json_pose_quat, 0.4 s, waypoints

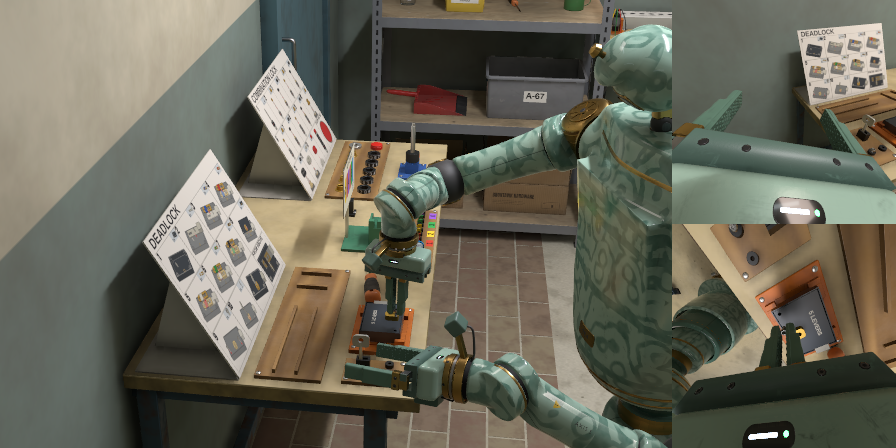R 464 -139 70, 1 -1 -100, 84 -54 1, 8. L 579 178 178, 83 -56 -7, -55 -78 -30, 110. Base. Camera 813 1299 966, -15 -89 -44, -99 17 -1
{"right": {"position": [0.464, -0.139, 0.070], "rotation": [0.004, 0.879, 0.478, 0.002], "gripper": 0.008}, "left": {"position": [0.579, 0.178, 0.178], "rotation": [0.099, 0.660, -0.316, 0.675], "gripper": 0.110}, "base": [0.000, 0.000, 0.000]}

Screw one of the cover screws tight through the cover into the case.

{"right": {"position": [0.442, -0.202, 0.059], "rotation": [0.003, 0.718, 0.696, -0.003], "gripper": 0.000}, "left": {"position": [0.579, 0.177, 0.179]}}
